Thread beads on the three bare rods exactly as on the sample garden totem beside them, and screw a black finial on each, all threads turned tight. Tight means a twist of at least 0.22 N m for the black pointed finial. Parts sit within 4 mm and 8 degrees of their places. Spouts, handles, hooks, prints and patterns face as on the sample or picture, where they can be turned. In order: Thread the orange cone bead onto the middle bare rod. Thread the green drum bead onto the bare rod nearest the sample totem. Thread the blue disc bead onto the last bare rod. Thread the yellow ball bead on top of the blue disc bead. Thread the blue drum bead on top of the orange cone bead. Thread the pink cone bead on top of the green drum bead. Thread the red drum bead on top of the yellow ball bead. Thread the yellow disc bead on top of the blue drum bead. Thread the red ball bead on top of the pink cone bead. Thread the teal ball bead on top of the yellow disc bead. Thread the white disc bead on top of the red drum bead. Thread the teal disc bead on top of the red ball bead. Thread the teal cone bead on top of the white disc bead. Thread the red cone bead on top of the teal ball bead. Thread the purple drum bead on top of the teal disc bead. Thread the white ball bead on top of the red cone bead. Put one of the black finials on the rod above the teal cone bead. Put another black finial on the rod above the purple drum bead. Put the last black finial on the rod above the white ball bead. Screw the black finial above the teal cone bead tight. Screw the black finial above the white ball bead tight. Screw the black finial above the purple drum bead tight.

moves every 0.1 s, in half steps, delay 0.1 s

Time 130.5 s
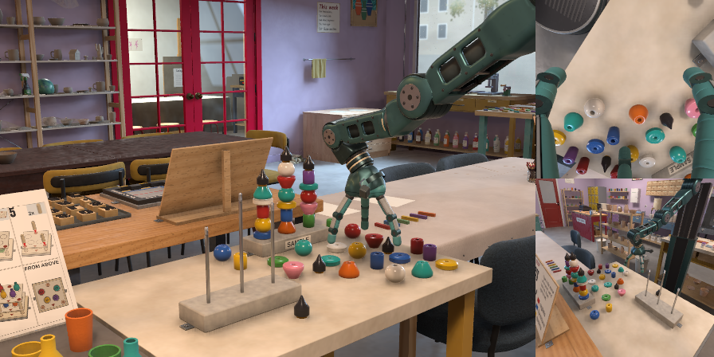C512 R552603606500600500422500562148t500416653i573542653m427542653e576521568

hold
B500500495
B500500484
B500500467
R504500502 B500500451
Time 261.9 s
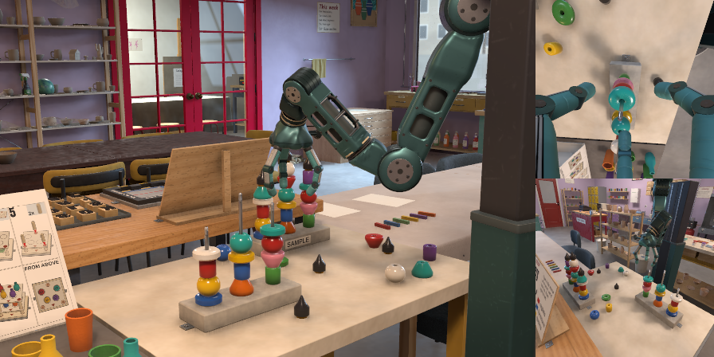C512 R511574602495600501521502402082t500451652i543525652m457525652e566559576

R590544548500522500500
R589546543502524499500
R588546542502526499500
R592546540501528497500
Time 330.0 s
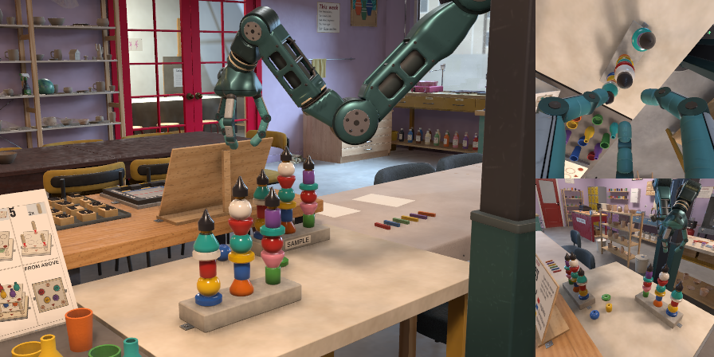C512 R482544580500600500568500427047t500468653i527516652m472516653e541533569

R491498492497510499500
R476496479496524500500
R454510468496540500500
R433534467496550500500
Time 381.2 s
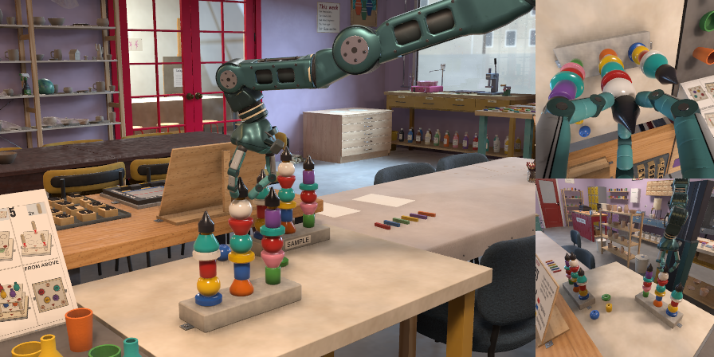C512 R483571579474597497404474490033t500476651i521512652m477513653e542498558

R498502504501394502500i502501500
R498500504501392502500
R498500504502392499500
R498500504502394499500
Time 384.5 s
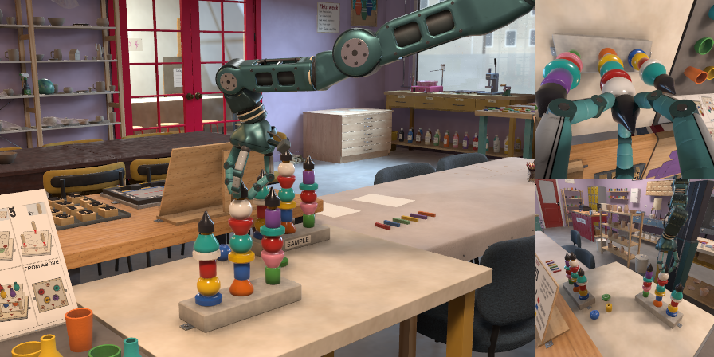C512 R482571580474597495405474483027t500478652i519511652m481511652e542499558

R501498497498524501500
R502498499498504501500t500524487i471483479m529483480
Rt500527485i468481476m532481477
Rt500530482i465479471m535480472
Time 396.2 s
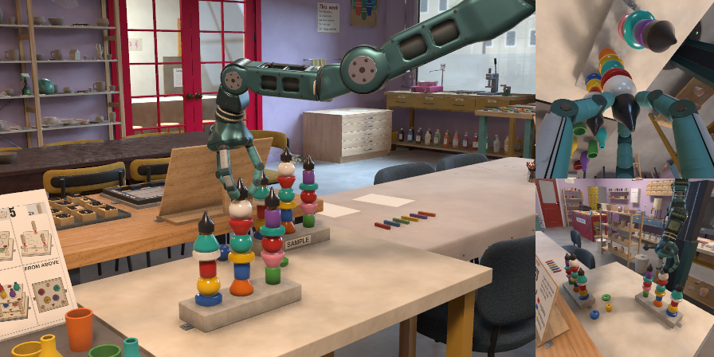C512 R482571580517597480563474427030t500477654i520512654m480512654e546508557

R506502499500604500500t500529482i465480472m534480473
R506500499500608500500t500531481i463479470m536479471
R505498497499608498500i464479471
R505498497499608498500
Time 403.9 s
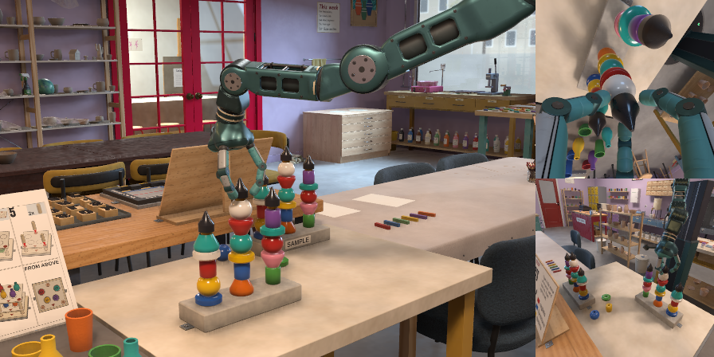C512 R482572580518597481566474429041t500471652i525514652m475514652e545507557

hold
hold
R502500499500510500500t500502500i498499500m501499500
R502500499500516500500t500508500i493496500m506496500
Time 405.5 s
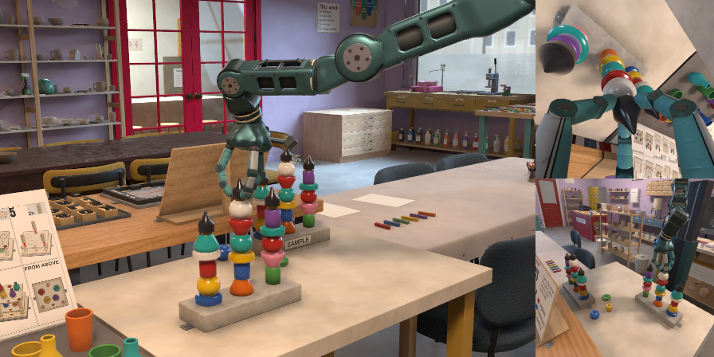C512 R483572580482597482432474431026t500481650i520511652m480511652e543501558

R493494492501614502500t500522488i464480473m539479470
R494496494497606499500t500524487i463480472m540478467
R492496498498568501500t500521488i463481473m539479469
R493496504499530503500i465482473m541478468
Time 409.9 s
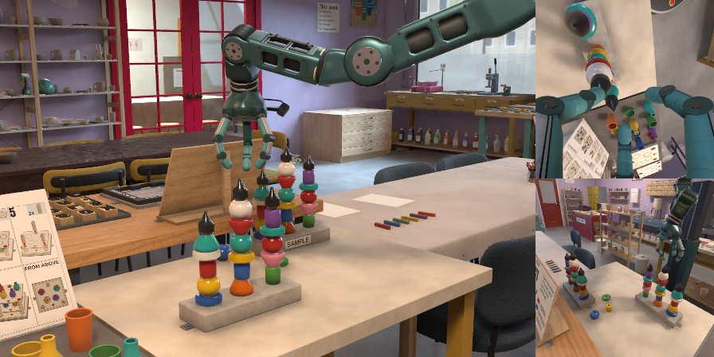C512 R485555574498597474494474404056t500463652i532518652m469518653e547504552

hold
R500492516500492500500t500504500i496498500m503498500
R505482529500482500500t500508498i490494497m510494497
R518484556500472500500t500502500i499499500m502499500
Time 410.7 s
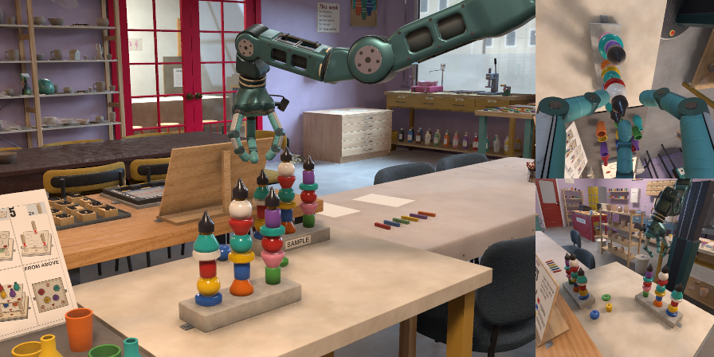C512 R492555592507596474522473406043t500469652i526515651m475515651e550503560

R533572518501462502500
R523582503501462502500
R514582497500464500500
R506570494500472500500
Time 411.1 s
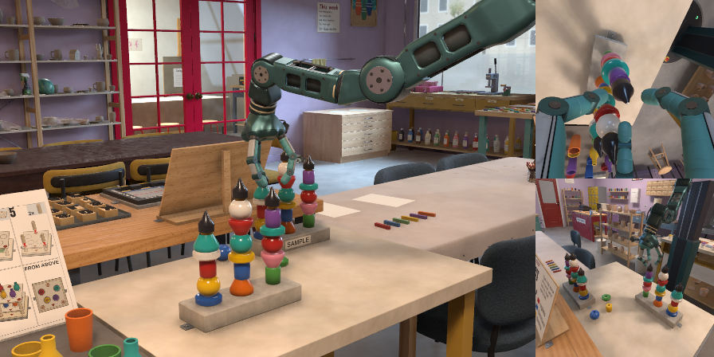C512 R498571596513596477548474416047t500468653i528516652m472516652e556513562

R501552497501480502500
R499528498501490502500
hold
hold
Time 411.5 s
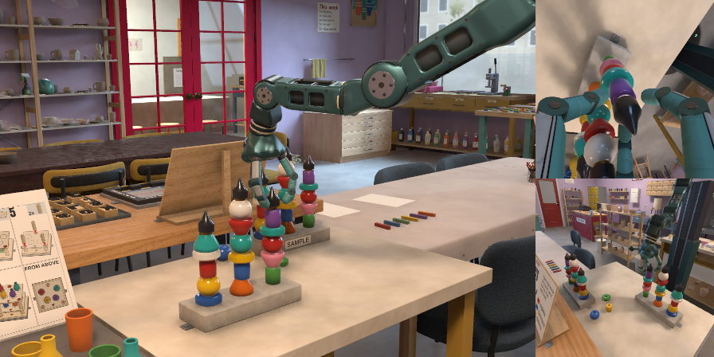C512 R499580595516597479558474423047t500468653i528516652m472516652e557515562

hold
R502498499500508500500t500503500i498499500m502499500
R502496499500516500500t500509500i493496500m507496500
R502498499500518500500t500512500i490494500m510494500
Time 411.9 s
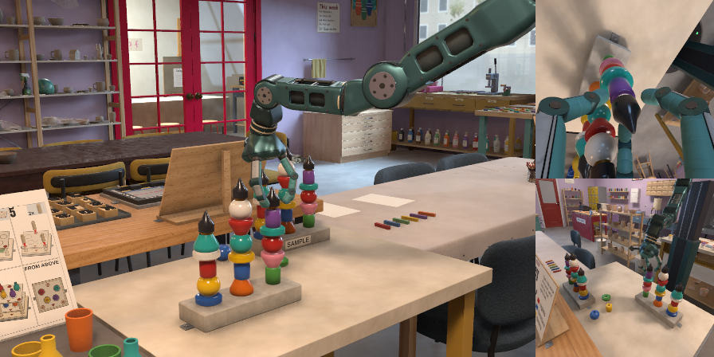C512 R499580595515597479555474420045t500469653i527516652m473516652e558515562

R503498501500524500500t500512500i490494500m510494500
R504498500500556500500t500505500i490494500m510494500
R504500500499592498500t500512494i487492493m514492493
R506502499499610498500t500524486i473484481m528484480
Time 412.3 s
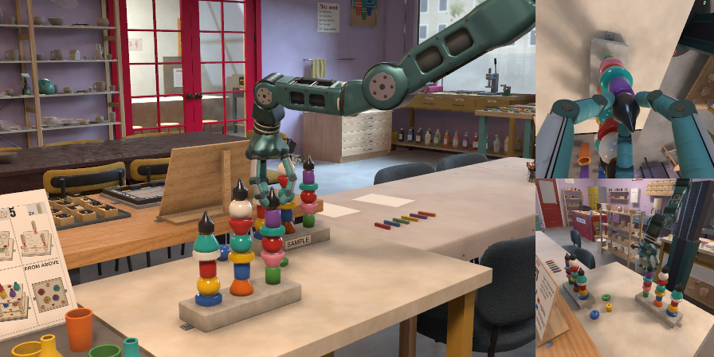C512 R499579595507597475527474407029t500477654i520511654m480512654e558516561

R505502497500612500500t500533478i463479468m537478467
R503498498500612500500t500531480i464479470m537479469
R502498496499612498500t500530481i465479471m536479470
R502496496499612498500t500530482m536479471
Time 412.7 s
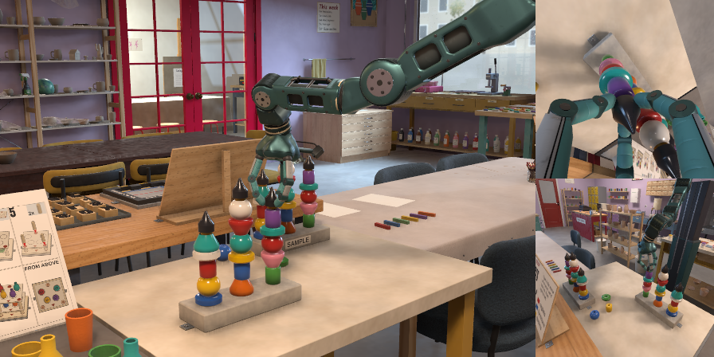C512 R499580595486596478449474418026t500479651i519511652m481511652e557514562

R502496496500612500500
R500496496500612500500
R500496496500612500500
R498496497500612500500
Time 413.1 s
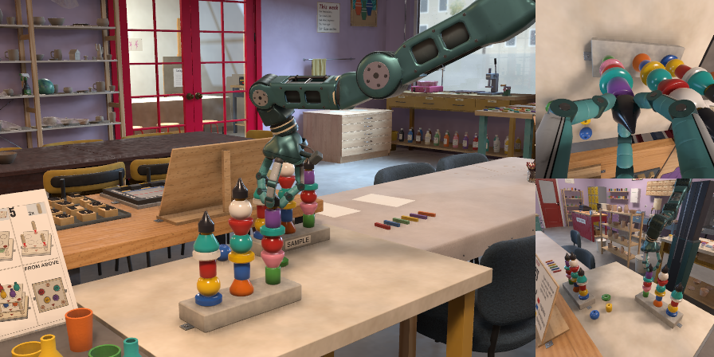C512 R499580594475597495405475482026t500479651i519511652m481511652e555510563

R498496497500612500500
R496496498501614502500
R497496499501612502500
R497496499499612503500
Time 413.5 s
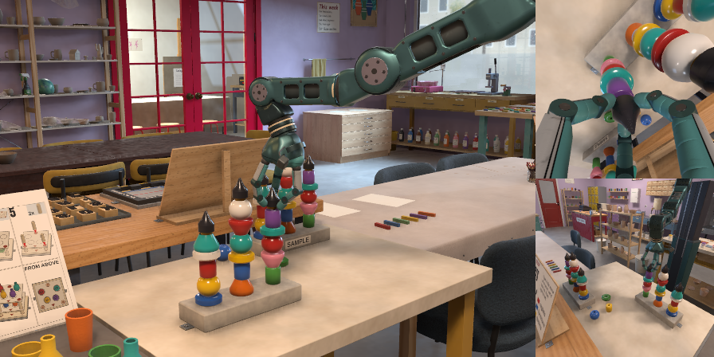C512 R499580594480597516423474559026t500479651i519511652m481511652e554508563

R496496500499612503500
R497496502500612500500
R497496502500612500500
R497498502501614502500
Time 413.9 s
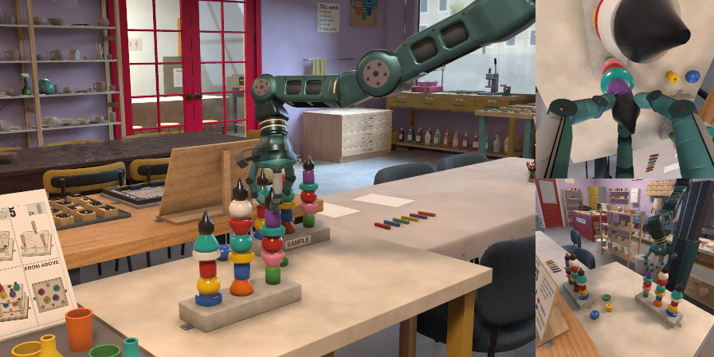C512 R499580594498597525491475596026t500479651i519511652m481511652e555510564

R497498502503606501500
R499496503500566500500
R501496502500524500500
hold
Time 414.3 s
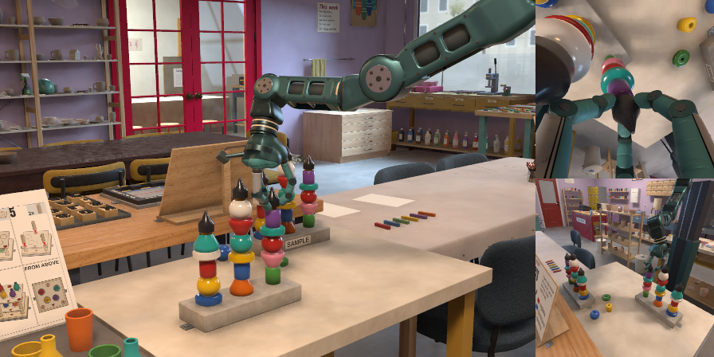C512 R499580594513597521548475584026t500479651i519511652m481511652e557512564

hold
R503496501503492501500t500523488i472483480m529483480
R503496501500484500500t500508497i489494495m511494495
R503496501500478500500t500499500i500500501m499500500
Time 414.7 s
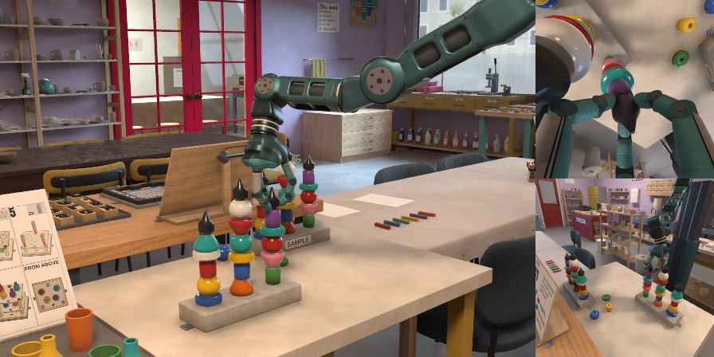C512 R499580594512597522545475586027t500479651i519511652m481511652e557513563

R503498501502470499500t500499500i501500500
R504498500502440499500t500499500i501501500m499501500
R504500500500408500500t500499499i502501499m499501499
R505500501500392500500t500497499i505503499m496502499
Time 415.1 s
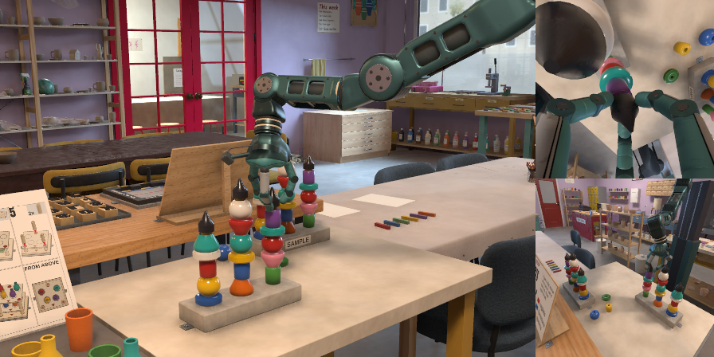C512 R499580594503597526513474596032t500475652i521512653m479512653e556512564

R505500501500388500500t500496500m495503500
R504500500499388498500t500495500i504502500m496502500
R504500500499388498500t500497500
R503500501500388500500t500500501
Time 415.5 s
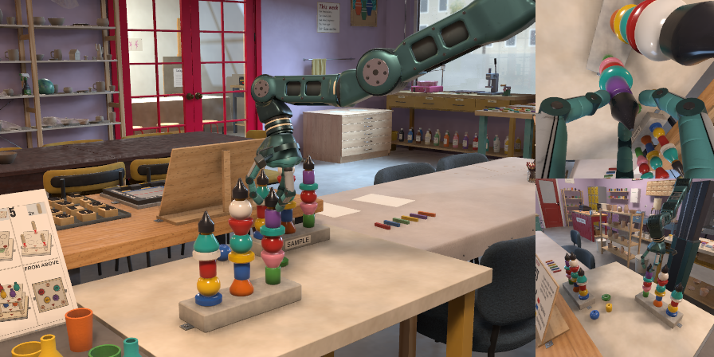C512 R499580595483597520439474575042t500470652i525514652m474515652e555509564

R501500502500388500500
R501500502500388500500t500501500
R501500502500388500500
R499500503500388500500m501500500
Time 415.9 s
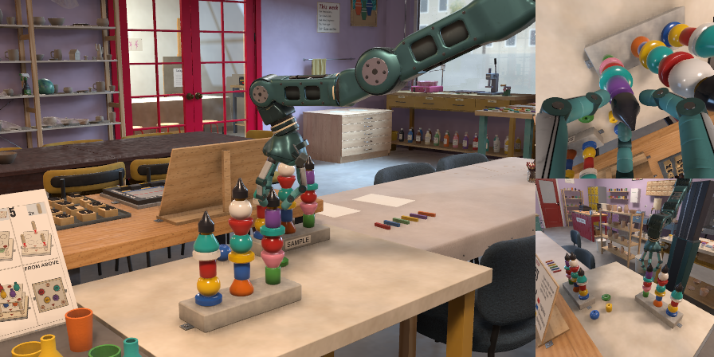C512 R499580595474596501404474505042t500471653i525515652m474515652e554509564

R498500501500388500500
R498500501500388500500
R498500501500388500500
R497498502500388500500
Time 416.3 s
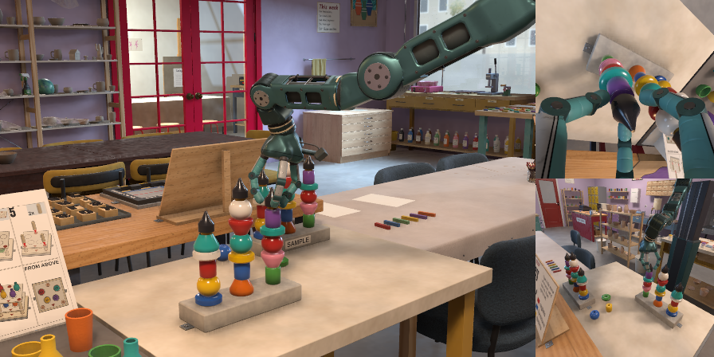C512 R499580595482596481431474432042t500471652i525515652m475515652e555511563

R496500500501390502500
R497502499501388502500
R497500499500388500500
R497498499500390500500
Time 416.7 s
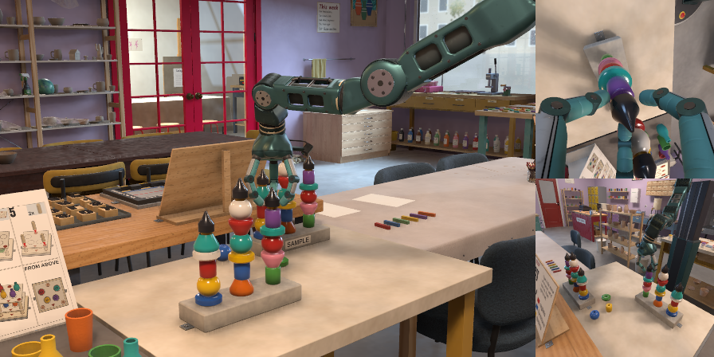C512 R499580595501596473504473404042t500471652i525515652m475515652e557514562

R497500499501396502500
R498502501501434502500
hold
hold
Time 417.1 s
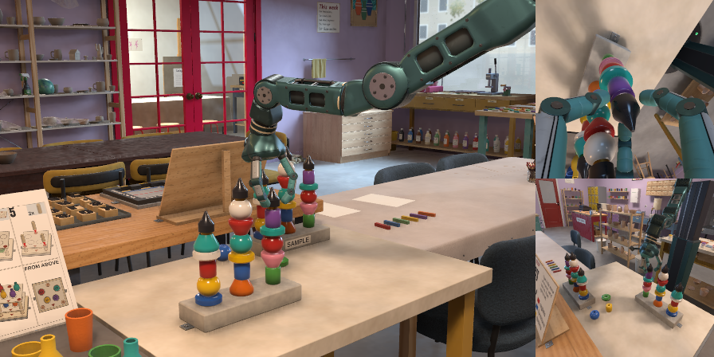C512 R499580595516597479558474423042t500471652i525515652m475515652e558516561

R503500501500500500500
hold
hold
R500500500500508500500t500502500i499499500m502499500
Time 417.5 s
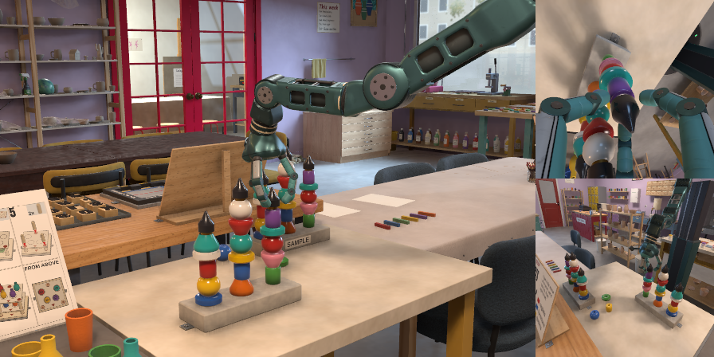C512 R499580595516597479558474423042t500471652i525515652m475515652e558516561

R500500500500516500500t500508500i494496500m507496500
R500498500500520500500t500511500i491495500m510494500
R502498499500526500500t500511500i490494500m510494500
R503500498500556500500t500501499i498499500m502499499
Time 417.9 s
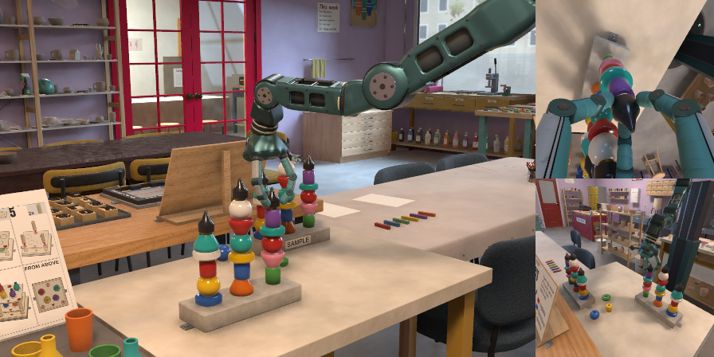C512 R499580595513597478549474416031t500477653i521512653m479512653e558516561

R504502500499590498500t500512494i485491492m516491491
R506502499499608498500t500524486i472484480m530483479
R503500498500612500500t500532480i464479470m538478469
R503500498500614500500t500531481i465480471
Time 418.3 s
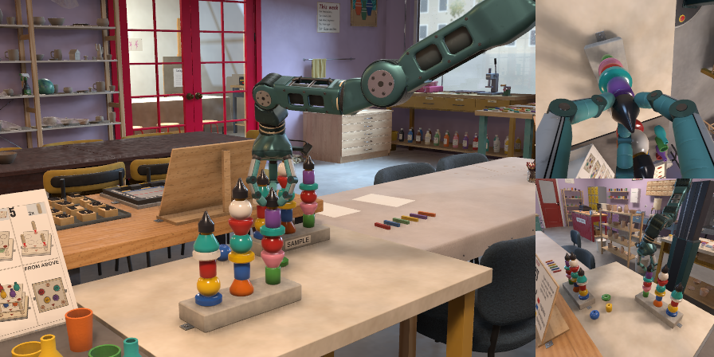C512 R499580595496596474487474404028t500478652i519511652m480511652e557514562

R503498498500614500500t500530482i465480472m536479471
R502498496499612498500t500529483
R501498497499612498500
R501498497500612500500
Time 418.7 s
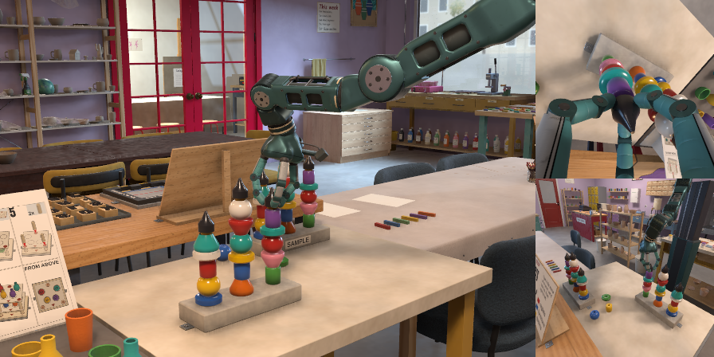C512 R499580595479597485420474446027t500479651i519511652m481511652e556512562

R500498496500612500500
R500498496498612501500
R499498498498612501500
R499498498498612501500
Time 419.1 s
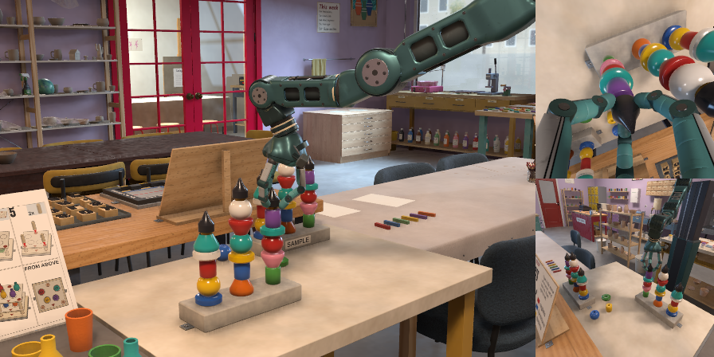C512 R499580594475597506406474522027t500479651i519511651m481511652e554509563

R497498499500612500500
R497498499500614500500
R497498499501614502500
R497498499501612502500
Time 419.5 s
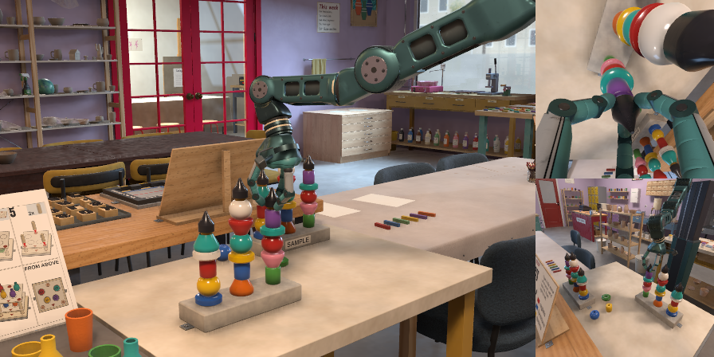C512 R499580594488597522453475585027t500479651i519511651m481511652e554508564

R497498502501612502500
R497498502500612500500
R498498501500606500500
R498498501500566500500
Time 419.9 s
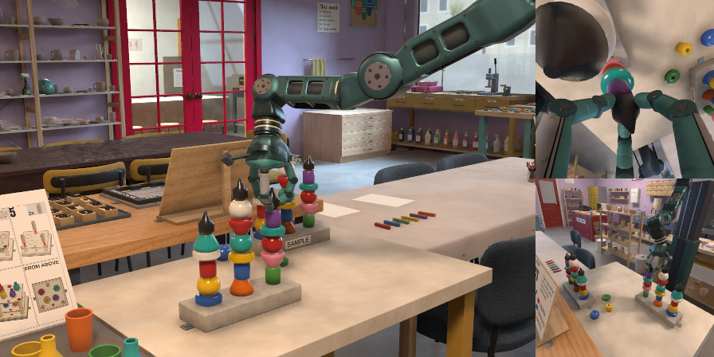C512 R499580594509597524530475592027t500479651i519511652m481511652e556511564

R500498500501524502500
R502498499503504501500
hold
hold
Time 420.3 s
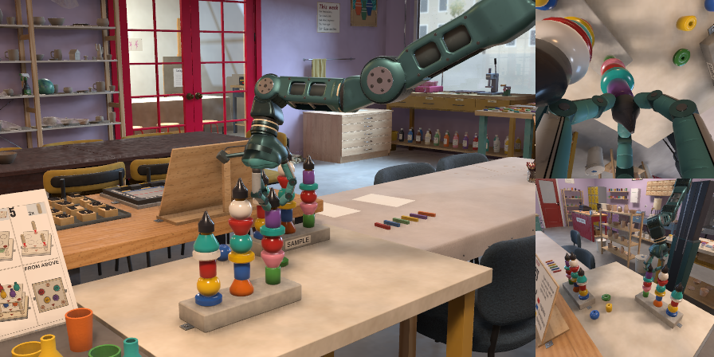C512 R499580594513597522548475584027t500479651i519511652m481511652e557513564

R503498501500492500500t500522488i472484481m529483480
R503496501500484500500t500508497i489494495m511493495
R502498499502478499500t500499500i500500501m500500501
R502498499502472499500t500499500i501501500m499501500
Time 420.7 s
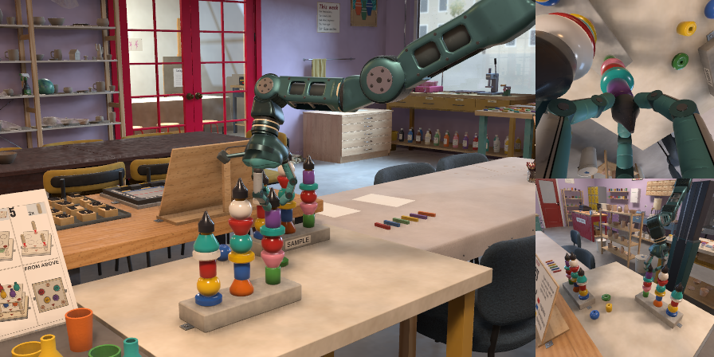C512 R499580594511597522542475587028t500477652i519511652m480511652e557513564

R504498500500440500500t500499499m499501499
R505500501500408500500t500499499i501501499m499501499
R505500501500392500500t500498499i502501499m498501499
R504500500500388500500t500498500
